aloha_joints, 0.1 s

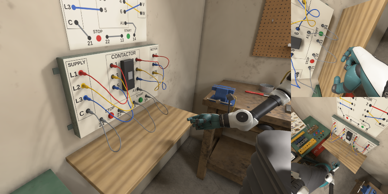R joints -55 55 112 -79 -36 -115, 314 -359 141, 91 40 -4, 33 -81 -47, 29, tips 16 17 107, 16 77 108, 6 44 74, -10 40 66, -21 39 60. Torso joints 448. Base. Camera 348 306 549, 23 -88 -41, -97 -25 -2
[-0.964, 0.954, 1.954, -1.375, -0.624, -2.012, 0.30, 0.016, 0.017, 0.107, 0.016, 0.077, 0.108, 0.006, 0.044, 0.074, -0.010, 0.040, 0.066, -0.021, 0.039, 0.060, 0.448, 0.000, 0.000, 0.000]

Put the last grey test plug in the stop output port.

done
